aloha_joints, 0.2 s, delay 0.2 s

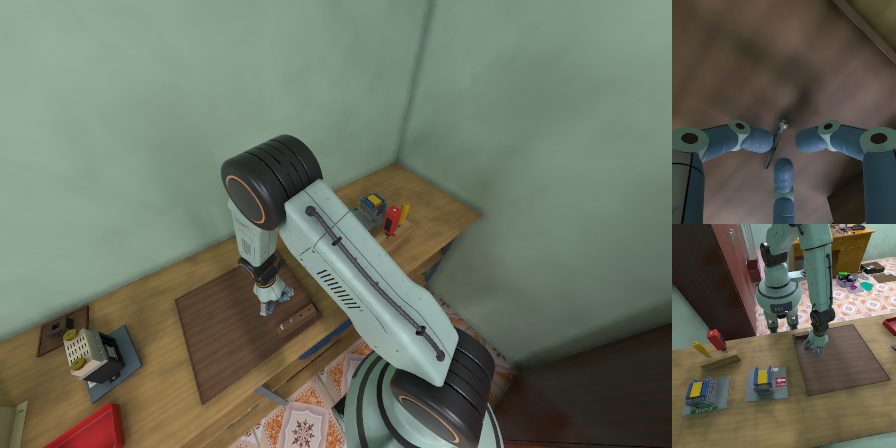R joints -18 44 112 -3 19 -167, 424 143 18, 0 1 -100, -99 -13 0, 22, tips 0 -19 132, 17 10 133, -16 9 133. Torso joints 316. Base. Camera 34 164 768, 55 -39 -73, -58 -82 0
[-0.312, 0.775, 1.960, -0.050, 0.329, -2.915, 0.16, 0.000, -0.019, 0.132, 0.017, 0.010, 0.133, -0.016, 0.009, 0.133, 0.316, 0.000, 0.000, 0.000]

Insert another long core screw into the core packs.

[-0.311, 0.797, 1.952, -0.052, 0.314, -2.913, 0.15, 0.000, -0.019, 0.132, 0.017, 0.010, 0.133, -0.017, 0.009, 0.133, 0.316, 0.000, 0.000, 0.000]
